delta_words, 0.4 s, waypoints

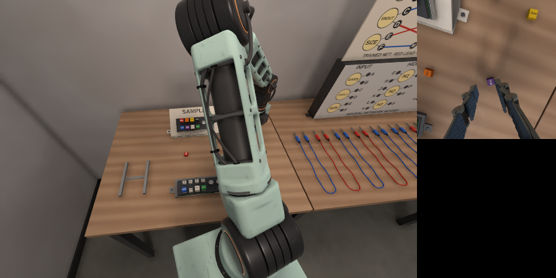R 175 608 513, -1 100 -1, 77 1 63, 38. Base. Camera 665, 0 77 64, 100 0 0

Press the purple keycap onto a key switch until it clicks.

R right 5 down 14 away 5 tipaway 1 cw 1 B500500500
